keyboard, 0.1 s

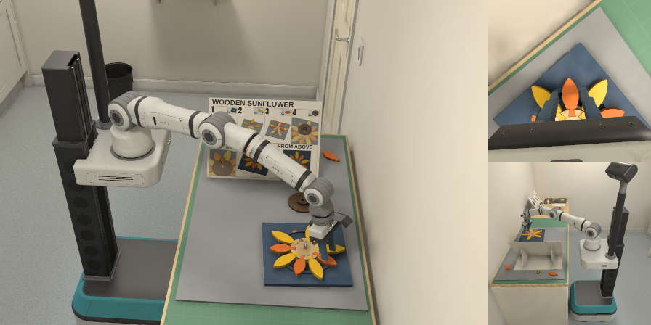R 279 1268 1201, 21 97 -15, -58 0 -81, 39. Base. Camera 1339, 1 61 79, 100 -1 0

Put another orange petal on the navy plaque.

> a1 r6 w9 k1 q2 j1 z11
